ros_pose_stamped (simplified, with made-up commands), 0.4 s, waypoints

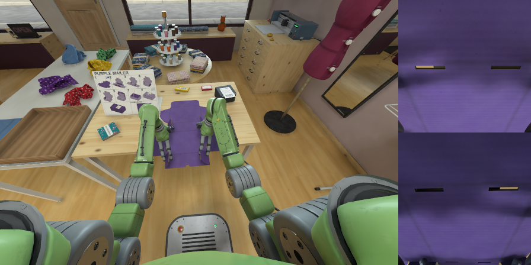R 538 -48 12, 1 25 -97, -100 -1 -2, 126, tips 25 -102 126, 18 105 126, -18 94 135, -18 -100 131. L 528 132 0, 0 -19 -98, 100 0 1, 126, tips 25 101 126, 18 -103 128, -18 -102 129, -18 102 129. Base. Camera 107 -5 643, 61 -4 -79, -7 -100 0
right_pose: {position: {x: 0.5378, y: -0.0484, z: 0.0116}, orientation: {x: -0.706, y: 0.697, z: 0.083, w: 0.095}}
right_gripper: {position: 0.1261}
right_thumb: {thumb_x: 0.0250, thumb_y: -0.1018, thumb_z: 0.1261}
right_index: {index_x: 0.0184, index_y: 0.1053, index_z: 0.1260}
right_middle: {middle_x: -0.0184, middle_y: 0.0944, middle_z: 0.1350}
right_ring: {ring_x: -0.0184, ring_y: -0.0998, ring_z: 0.1306}
left_pose: {position: {x: 0.5285, y: 0.1322, z: -0.0005}, orientation: {x: 0.705, y: 0.703, z: -0.065, w: 0.068}}
left_gripper: {position: 0.1261}
left_thumb: {thumb_x: 0.0247, thumb_y: 0.1013, thumb_z: 0.1265}
left_index: {index_x: 0.0184, index_y: -0.1026, index_z: 0.1283}
left_middle: {middle_x: -0.0184, middle_y: -0.1022, middle_z: 0.1290}
left_ring: {ring_x: -0.0184, ring_y: 0.1019, ring_z: 0.1290}
base: {forward: 0.0000, left: 0.0000, turn_left: 0.000}

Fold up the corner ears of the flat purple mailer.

right_pose: {position: {x: 0.5348, y: -0.0582, z: 0.0725}, orientation: {x: -0.704, y: 0.694, z: 0.109, w: 0.105}}
right_thumb: {thumb_x: 0.0105, thumb_y: -0.0989, thumb_z: 0.1262}
right_index: {index_x: 0.0184, index_y: 0.0960, index_z: 0.1322}
right_middle: {middle_x: -0.0184, middle_y: 0.1134, middle_z: 0.1166}
right_ring: {ring_x: -0.0184, ring_y: -0.1053, ring_z: 0.1259}
left_pose: {position: {x: 0.5298, y: 0.1171, z: -0.0009}, orientation: {x: 0.698, y: 0.708, z: -0.079, w: 0.070}}
left_thumb: {thumb_x: 0.0122, thumb_y: 0.0995, thumb_z: 0.1266}
left_index: {index_x: 0.0184, index_y: -0.1013, index_z: 0.1291}
left_middle: {middle_x: -0.0184, middle_y: -0.1039, middle_z: 0.1276}
left_ring: {ring_x: -0.0184, ring_y: 0.1040, ring_z: 0.1274}
